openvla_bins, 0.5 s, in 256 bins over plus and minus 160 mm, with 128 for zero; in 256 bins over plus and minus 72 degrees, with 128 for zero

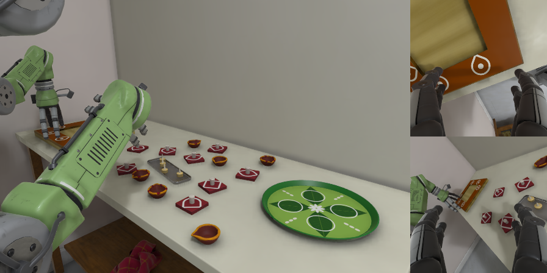R -234 -40 759, -35 7 93, 77 59 25, 126, tips 18 -74 147, 18 74 147, -18 74 147, -18 -74 147. L -563 -28 1069, 3 94 34, 34 31 -89, 126, tips 18 74 147, 18 -74 147, -18 -74 147, -18 74 147. Base. Camera 360, -1 -95 -31

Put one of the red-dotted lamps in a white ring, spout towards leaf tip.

167 160 106 110 130 89 255 128 128 128 128 128 128 128 128 128 128 128 128 128 128 128 128 128 128 255 128 128 128 128 128 128 128 128 128 128 128 128 128 128 128
